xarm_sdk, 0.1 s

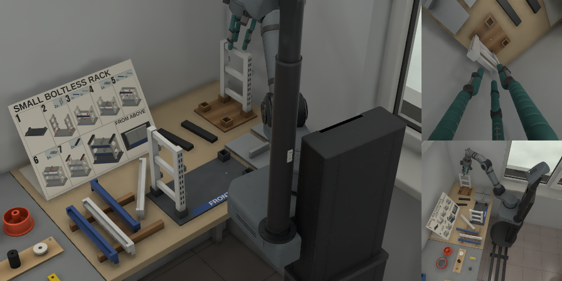R 678 -195 264, 24 3 -97, -13 99 0, 39. Base. Camera -937 861 1311, 69 -40 -60, -51 -86 -1
arm.set_servo_cartesian([678.3, -194.6, 263.9, -179.9, 13.9, -172.3])
arm.set_gripper_position(262)
base.move(0.0, 0.0, 0.0)

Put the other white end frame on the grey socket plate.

arm.set_servo_cartesian([679.0, -195.4, 242.9, -179.7, 13.8, -172.2])
